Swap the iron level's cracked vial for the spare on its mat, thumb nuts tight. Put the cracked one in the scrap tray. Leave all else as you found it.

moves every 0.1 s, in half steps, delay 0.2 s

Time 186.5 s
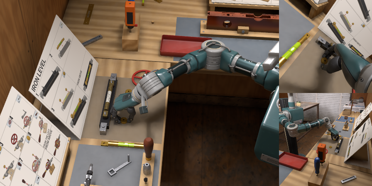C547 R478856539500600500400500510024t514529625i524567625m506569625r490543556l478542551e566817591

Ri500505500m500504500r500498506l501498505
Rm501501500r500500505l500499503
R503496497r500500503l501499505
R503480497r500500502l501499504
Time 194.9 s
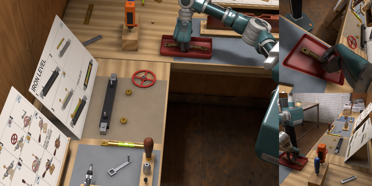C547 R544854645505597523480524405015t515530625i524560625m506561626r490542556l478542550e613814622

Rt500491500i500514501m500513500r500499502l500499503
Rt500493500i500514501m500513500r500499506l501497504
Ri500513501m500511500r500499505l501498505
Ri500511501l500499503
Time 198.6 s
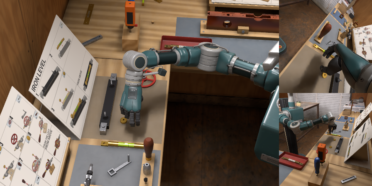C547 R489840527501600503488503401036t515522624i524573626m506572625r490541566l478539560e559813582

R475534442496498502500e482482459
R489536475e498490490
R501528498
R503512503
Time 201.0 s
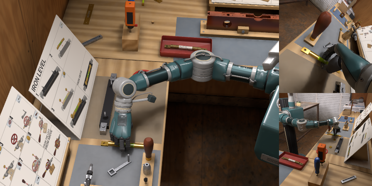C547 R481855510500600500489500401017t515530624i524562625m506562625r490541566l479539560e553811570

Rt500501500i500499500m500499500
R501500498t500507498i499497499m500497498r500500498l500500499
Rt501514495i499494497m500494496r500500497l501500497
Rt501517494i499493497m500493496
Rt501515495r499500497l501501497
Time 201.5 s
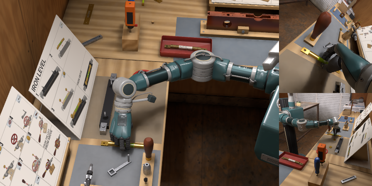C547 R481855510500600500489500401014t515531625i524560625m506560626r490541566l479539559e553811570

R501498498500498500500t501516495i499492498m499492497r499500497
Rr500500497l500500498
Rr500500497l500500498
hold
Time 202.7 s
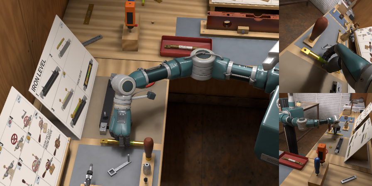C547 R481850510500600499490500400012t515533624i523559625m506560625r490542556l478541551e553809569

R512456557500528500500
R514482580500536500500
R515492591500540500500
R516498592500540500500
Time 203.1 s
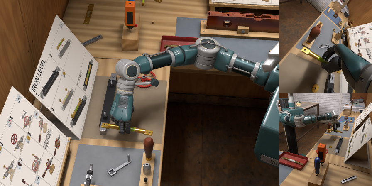C547 R482838518500600500477500403012t515533624i523559625m506560625r490542556l478542551e556800576

R515500591500540500500
R513500587500540500500
R510500584500540500500
R505498575500540500500
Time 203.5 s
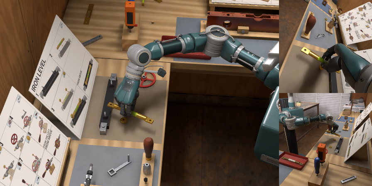C547 R484838537500600500451500413012t515533624i523559625m506560625r490542556l478542551e566800592

R498498567500540500500e537486534
R492498556500540500500
R487498549501540498500
R483500538501540498500
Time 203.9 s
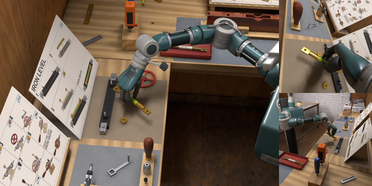C547 R485838553500600499429499430012t515533624i523559625m506560625r490542556l478542551e575798602

R477498530502540501500
R470496519502540501500
R466498513500540500500
R461498506500540500500e477480475
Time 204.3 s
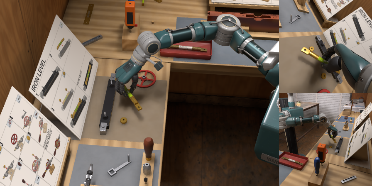C547 R481838561500600500412500452012t515533624i523559625m506560625r490542556l478542551e578795603

R457498501502540501500e473478470
R456496497502542501500e469478463
R455500494500542500500e467486459
R457498495502540501500e464488456
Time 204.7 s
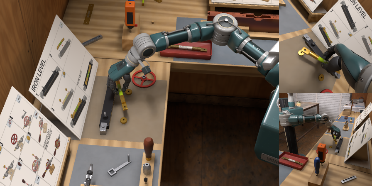C547 R472838562500600500402500478012t515533624i523559625m506560625r490542556l478542551e574791599

R460500495502536501500e467492456
R470506495502526501500
R481514497500516500500
R493510499
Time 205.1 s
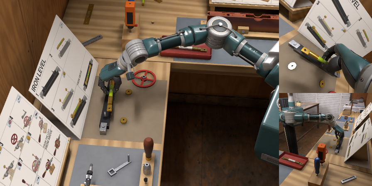C547 R463838562500600500400500505012t515533624i523559625m506560625r490542556l478542551e567788591

hold
R501498496502500501500
hold
hold
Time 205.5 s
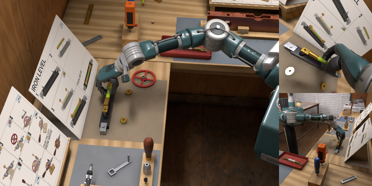C547 R462840562500600500400500510012t515533624i523559625m506560625r490542556l478542551e565789588

R500500497
R500502497497500500500
R498506496
R500508497
R501510496
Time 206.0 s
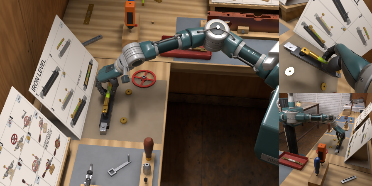C547 R461840562500600500400500510012t515533624i523559625m506560625r490542556l478542551e565789588

R503510497
R503510497
R501510498
R501510498
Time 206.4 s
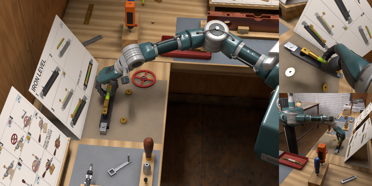C547 R461842562500600499400500510012t515533624i523559625m506560625r490542556l478542551e565790588

R501510498
R501510496
R501510496
R501510496
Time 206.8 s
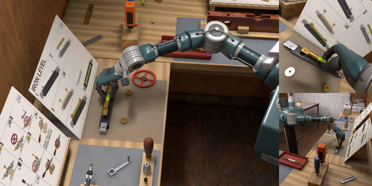C547 R461845562500600499400500510012t515533624i523559625m506560625r490542556l478542551e565792588

R501510498
R501508498
hold
R501498498
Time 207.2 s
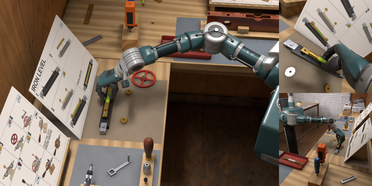C547 R461847562500600499400500510012t515533624i523559625m506559625r490542556l478542551e565793588

hold
hold
hold
hold
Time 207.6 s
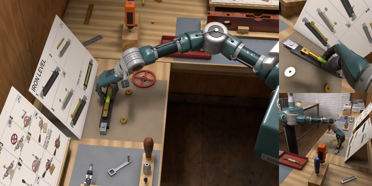C547 R461847562500600499400500510012t515533624i523559625m506559625r490542556l478542551e564793588

hold
R503500497t501512496i499494498m500495498r500501500
Rt500503499i500498499m500498499
Rt500499500i500501500m500501500r500499500
Rt500499500i500501500m500501500r500499500
Rt500498500i500502500m500502500
Rt500498500i500503500m500503500
Rt500494500i500507500m500507500r500500502l500499501
Rt500493500i500509500m500509500r499501504l501497503
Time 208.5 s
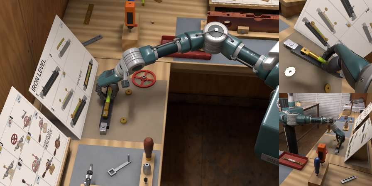C547 R461847562500600499400500510017t515530624i523562625m506562625r491542556l478541551e565793588

Rt500494500r500499505l501498505
Rr500499503
Rr500498504l500500502
Rl500501503
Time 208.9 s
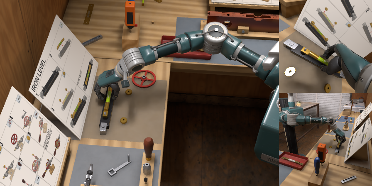C547 R461847562500600499400500510033t515523624i523571625m506571625r490541560l479539555e565793588

Rr500499503
R501498498500498500500r500500502l500500503
Rr500500502
Rr500501501
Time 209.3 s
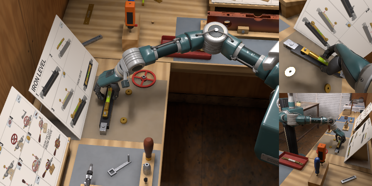C547 R461847562500600499400500510034t515522624i523571625m506571625r490539564l478540558e565793588

R501496496500502500500r500501501
R501480496
R505466491t500497500i500503500m500503500
R520462470
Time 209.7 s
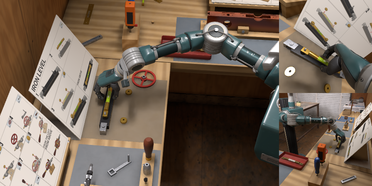C547 R461846562500600499400500510034t515522624i523571625m506571625r490540566l478539559e565793588

R540472447
R552484426503500500500e515466504
R557498420
R555518420
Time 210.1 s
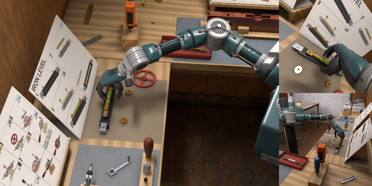C547 R466840555500600499400500510039t515520624i523574625m506574625r490540566l478539559e566789589

R546536434
R531542458
R517536477
R506522490
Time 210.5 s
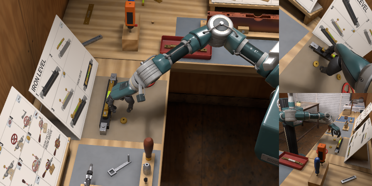C547 R476844541500600500400500510040t515520624i523574625m506574625r490540566l478539559e568785589

hold
hold
hold
R503510500t500501500
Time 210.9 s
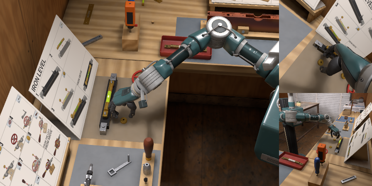C547 R477848539500600500400500510040t515520624i523574625m506574625r490540566l478539559e567787589

R502522501t500502500i500498500m500498500e497508500
R502530501t500504500i500499500m500499500e497510500
R501526498t501508499i500497500m500497499r500500498l501500499
R503522497t500501500i501500500m500499500r499500500l501500500
R501516498t500504500i500497500m500497500r500500499l500500499
